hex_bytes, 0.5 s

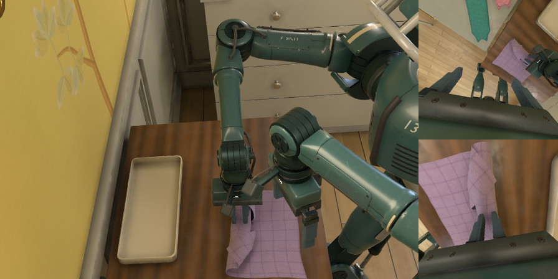R -29 1052 813, 0 100 0, -100 0 4, 16. L 74 804 619, 0 100 0, -33 0 94, 110. Base. Camera 1103, -7 69 72, 100 10 0

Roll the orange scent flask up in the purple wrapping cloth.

7FB67B7567FD805800E24800800800800800800000800800800
